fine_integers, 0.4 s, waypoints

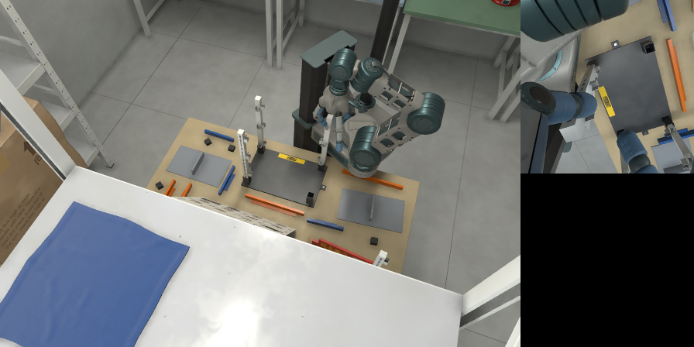R 59 -182 398, -1 0 -100, -56 -83 0, 34, tips 0 -26 157, 123 0 139, 0 27 157, -123 0 139. Base. Camera 626 -888 1481, -44 30 -85, 62 78 -4
5950,-18172,39785,30011,-9240,-128,3404,0,-2626,15707,12331,0,13879,0,2678,15728,-12341,0,13873,0,0,0

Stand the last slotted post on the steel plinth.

13054,-23287,41031,31336,-1722,6,3382,0,-2698,15713,12365,0,13878,0,2650,15721,-12360,0,13924,1,-2,-1
